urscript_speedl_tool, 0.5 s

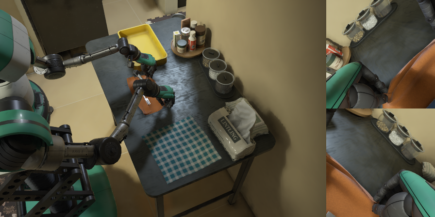R -18 1111 902, 1 100 1, 86 -1 51, 1, tips 15 36 125, 21 53 126, 4 50 127, -13 48 122, -28 50 109. L -93 1111 1080, 0 100 0, -98 0 -17, 0, tips 14 -39 125, 22 -52 126, 3 -49 126, -12 -49 122, -27 -49 109. Base. Camera 1127, -2 79 61, 100 2 0

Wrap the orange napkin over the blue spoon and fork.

speedl(in_tool([0.007, -0.041, -0.062, -0.05, -0.01, 0.00]), a=5) # right
rq_move(255) # right
set_thumb([0.004, 0.029, -0.012]) # right
set_index([-0.001, -0.014, -0.007]) # right
set_middle([0.002, -0.007, -0.004]) # right
set_ring([0.000, 0.000, 0.000]) # right
set_little([0.000, 0.000, 0.000]) # right
speedl(in_tool([0.008, 0.042, -0.062, 0.05, -0.01, 0.00]), a=5) # left
rq_move(254) # left
set_thumb([0.002, -0.028, -0.012]) # left
set_index([-0.003, 0.015, -0.005]) # left
set_middle([0.002, 0.007, -0.004]) # left
set_ring([0.000, 0.000, 0.000]) # left
set_little([0.000, 0.000, 0.000]) # left
set_base([0.000, 0.000, 0.000])
